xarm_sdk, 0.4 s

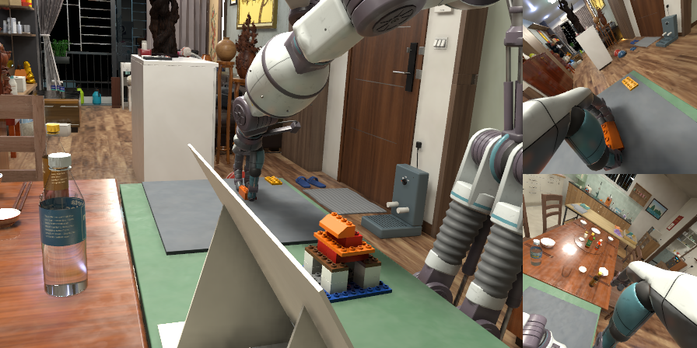R 639 -187 513, 0 0 -100, 100 0 0, 119, tips 21 -14 152, 30 130 154, 6 130 155. L 566 -170 30, 0 -2 -100, -10 100 -2, 60, tips 21 -17 153, 34 -97 155, 9 -98 155. Camera 779 1088 398, -19 -95 -25, -98 18 5
right.set_servo_cartesian([639.4, -187.3, 513.5, -179.9, 0.2, 90.0])
right.set_gripper_position(850)
right.move_thumb(21.3, -13.6, 151.9)
right.move_index(30.0, 129.6, 153.6)
right.move_middle(5.7, 130.3, 154.5)
left.set_servo_cartesian([566.1, -169.6, 29.6, -178.8, 0.0, -174.4])
left.set_gripper_position(431)
left.move_thumb(21.4, -16.7, 153.1)
left.move_index(33.6, -97.3, 154.9)
left.move_middle(9.2, -97.5, 154.6)

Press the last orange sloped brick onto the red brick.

right.set_servo_cartesian([639.4, -187.3, 513.4, -179.9, 0.2, 90.0])
left.set_servo_cartesian([566.1, -169.7, 36.7, -178.8, 0.0, -174.4])
left.set_gripper_position(273)
left.move_thumb(23.6, -45.8, 149.0)
left.move_index(32.4, -82.8, 152.7)
left.move_middle(8.7, -83.3, 151.5)
